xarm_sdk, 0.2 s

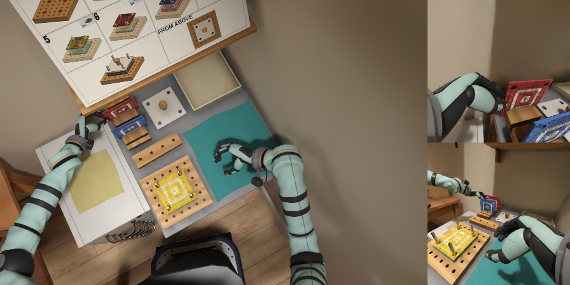R 429 -161 135, -25 59 -77, 92 39 0, 30, tips 13 18 105, 18 60 105, 4 61 105. L 656 168 65, 30 -73 -61, -92 -38 0, 1, tips 13 -33 104, 20 -47 105, 5 -45 105. Base. Camera 275 -95 1147, 22 -5 -97, -19 -98 1
right.set_servo_cartesian([429.4, -160.8, 135.4, 179.8, -39.9, 113.3])
right.set_gripper_position(315)
right.move_thumb(12.8, 18.2, 104.6)
right.move_index(17.7, 60.3, 104.9)
right.move_middle(3.7, 60.9, 104.9)
left.set_servo_cartesian([656.4, 168.2, 64.5, -180.0, -52.1, -67.5])
left.set_gripper_position(8)
left.move_thumb(13.0, -32.6, 104.5)
left.move_index(19.9, -46.9, 105.2)
left.move_middle(5.4, -45.0, 105.5)
base.move(0.0, 0.0, 0.0)

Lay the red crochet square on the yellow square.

right.set_servo_cartesian([429.6, -160.9, 135.3, 179.7, -39.9, 113.3])
right.set_gripper_position(320)
right.move_thumb(12.9, 18.3, 104.7)
right.move_index(17.7, 60.6, 104.9)
right.move_middle(3.7, 60.9, 104.8)
left.set_servo_cartesian([656.5, 168.4, 69.1, -180.0, -52.1, -67.4])
left.set_gripper_position(5)
left.move_thumb(13.9, -43.6, 100.0)
left.move_index(18.6, -39.1, 103.5)
left.move_middle(4.4, -38.4, 102.5)
